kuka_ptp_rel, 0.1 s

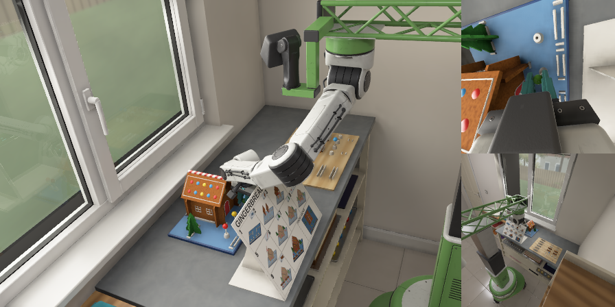R joints -85 76 123 107 -67 -47 58, 678 128 64, 25 -19 -95, -97 -3 -25, 18. Torso joints 599. Base. Camera 37 1234 1052, 45 -73 -52, -88 -46 -11

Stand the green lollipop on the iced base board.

GRIP(30.2)
